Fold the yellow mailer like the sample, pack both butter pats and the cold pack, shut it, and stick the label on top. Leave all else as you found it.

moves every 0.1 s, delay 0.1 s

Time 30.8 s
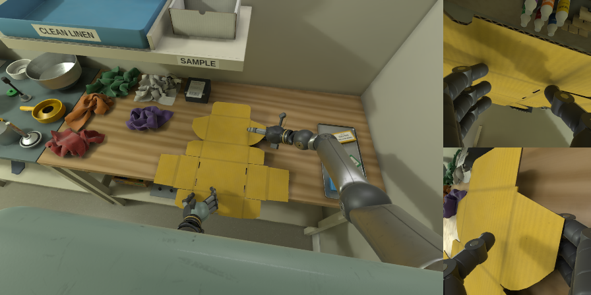C559 R541690386435553554573564525053t500464645i523535646m500535646r477534646e583616282 L484698315513561578402518502063t500542645i523459646m500461647r477461647e407628243 E508559

Rt500499500 L506484536505509496500t500482497i500509499m500510498r500510498
L506494537505509496500t500501500i500501500m500499500r500499500
L506504531504508497500t500505501
L504510520503506498500m500495501r500495501
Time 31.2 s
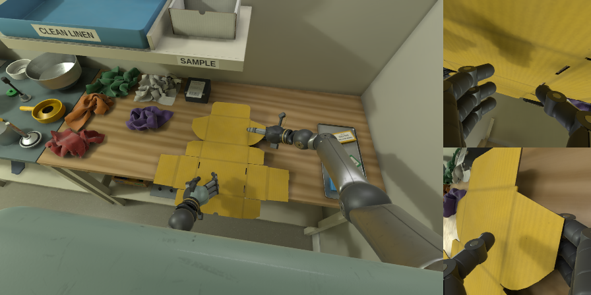C559 R541690386435553554573564525054t500463645i523535646m500535646r477534646e583616281 L487693329525555580404523515050t500533644i523464646m500466646r477466646e402625252 E508559

L502512508
L501511501
R500498498 L500508499
L500506499
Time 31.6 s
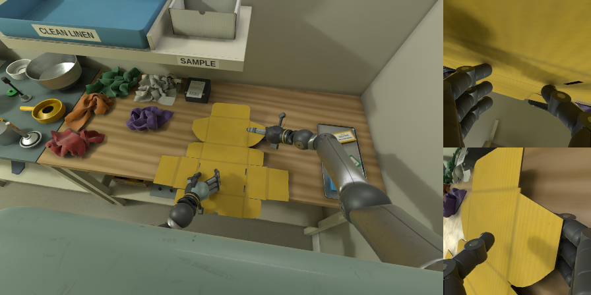C559 R541690386435553554573564525054t500463645i523535646m500535646r477534646e583616281 L487697334529553580405523519058t500539645i523462646m500462647r477462647e403625256 E508559

Lt500502500
hold
Lt500503500i500500501
hold
Ri500498500
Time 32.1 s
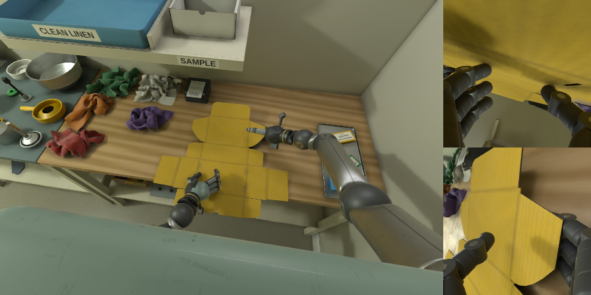C559 R541690386435553554573564525054t500463645i523536646m500535646r477534646e583616282 L487698334529552580404523519058t500538644i523462646m500462647r477462647e403625256 E508559

Lt500504501
R500498499
hold
Li500499500
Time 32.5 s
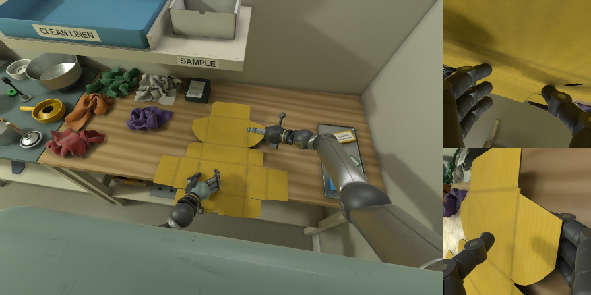C559 R541690386435553554573564525054t500463645i523535647m500535646r477534646e583616282 L487698334529552580405523519058t500539645i523462647m500462647r477462647e403625256 E508559

Lt500504501
hold
R500493496502497498500
R500482491503492495500e514501492
R501473485504487493500e521500489 Lt500505501
R501466479506483491500
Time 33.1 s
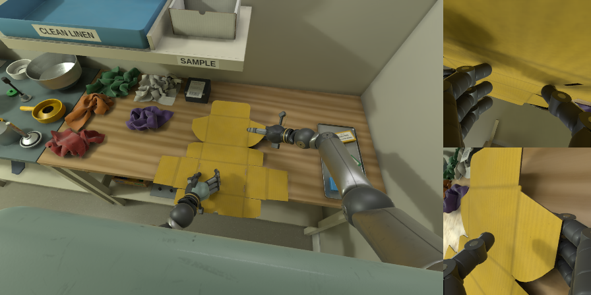C559 R541687384434554552573561530054t500463645i523536647m500535646r477534646e586617279 L487698334528553580404523519058t500539645i523462647m500462647r477462647e403625256 E508559

R500466473506481491500i500497500 L499505499
R500467469506481491500 L499505499i500499500
R499471465507480491500
R499476462508479491500 Lt500505501
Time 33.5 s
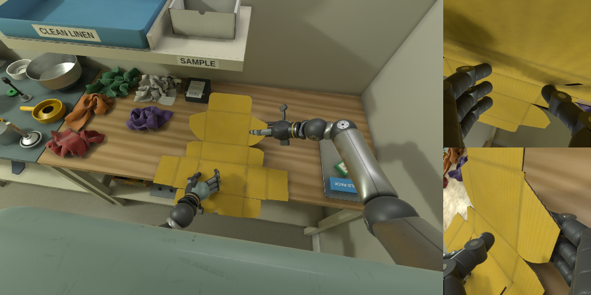C559 R541672373430560538570547554054t500463645i523536647m500535647r477535646e596617273 L487698334528552580404523519058t500539645i523462647m500462647r477462647e403625256 E508559

R499481461510480491500i500497500 L499506499t500506501
R498486461511480490500r500499500
R498491461513480488500m500499500e526492482 Li500500499
R497495461515481487500e528490479
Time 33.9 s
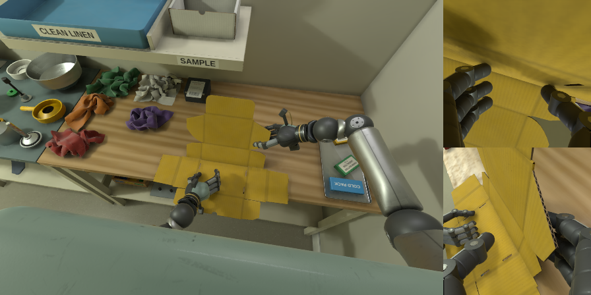C559 R541664356429566526555528579055t500463645i523534647m500536647r477536647e605616266 L487698334528552580404522519058t500538645i523461647m500462647r477462647e403625256 E508559

R497499462515483487500r500498500 Lt500507501
R498502463516483486500i500499500 Li500500501
R499505466515482486500 Lt500508501
R499507468515482486500 L498507499
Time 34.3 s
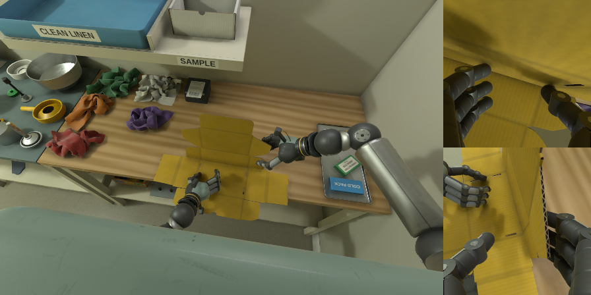C559 R540664339437574524533497594054t500463645i523534647m500535647r477535647e615613256 L487698334528552580404522519058t500538645i523461646m500462647r477462647e403626256 E508559

R500511468514481485500r500501500 Lt500508500i500501500
R500513470514481485500r500501500 Lt500509500
R500514473513482486500i500498499
R501516475510483487500 L498507499
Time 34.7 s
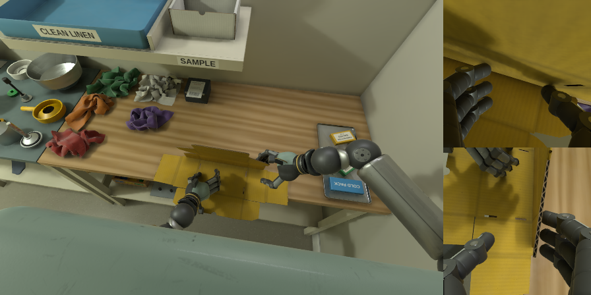C559 R540668326447581525503472596054t500463645i523535647m500535647r477535647e620611248 L487698335528552581404522519058t500539645i523461647m500462647r477462647e404626257 E508559

R501517477509485487500
R500516479507489488500 Lt500509501
R499515482505492490500 L498508499
R499511488503494493500i500499500 Li500501500
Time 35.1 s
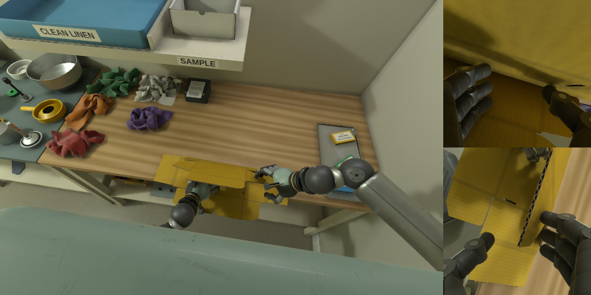C559 R541675315458587527476461589054t500463645i523535646m500535647r477535647e622611242 L487698335528552580404522519059t500539644i523462647m500462647r477462647e404626257 E508559

R499507493502497495500 Lt500509501
hold
hold
L497509499
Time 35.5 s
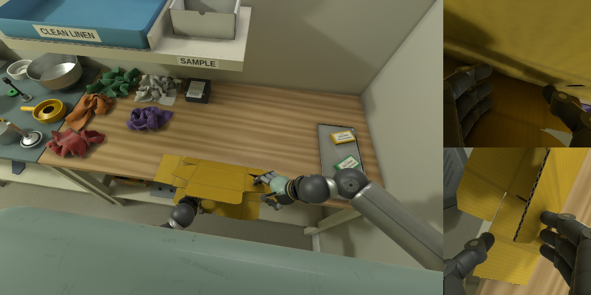C559 R541679312463589528468460586054t500463645i523535646m500535647r477535647e622612240 L488698335528552581404522519059t500539644i523462647m500462647r477462647e404626257 E508559

hold
Lt500510501
hold
Ri500498500
L498510499
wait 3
R499500500500499500500
Lt500509502
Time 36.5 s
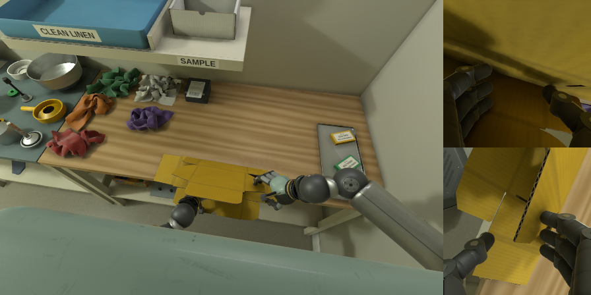C559 R541679312463589528468460586054t500463645i523535647m500535647r477535647e622612240 L488698335528552581404522519059t500539644i523462646m500462647r477462647e404626257 E508559

L497511499
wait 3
Lt500510501i500502500
R499501502
R498502502
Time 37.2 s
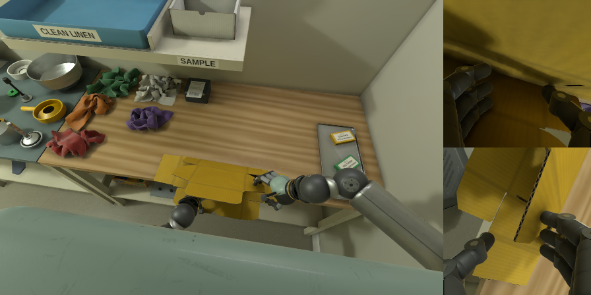C559 R541679312463588528467459585054t500463645i523535647m500535647r477535647e622612240 L487698335528552581404522519058t500539645i523461647m500462647r477462647e404626257 E508559

hold
Lt500510500
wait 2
R499493506497506505500i500500501 Li500502500
R498485512495512510500
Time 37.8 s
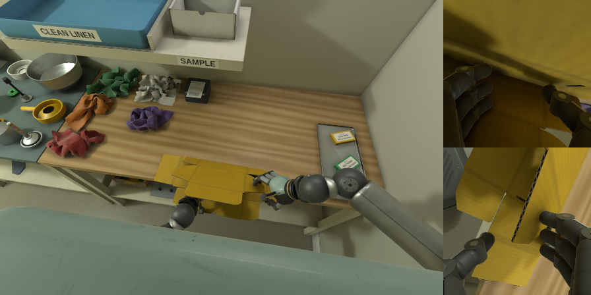C559 R541679312462588528467459585054t500463645i523534646m500535647r477535647e622612240 L487698335528552581404522519059t500539645i523462646m500462647r477462647e404626257 E508559

R498481518492516513500
R499480521490518516500 Lt500509501
R502481524489519516500i500500499
R506484525487519516500
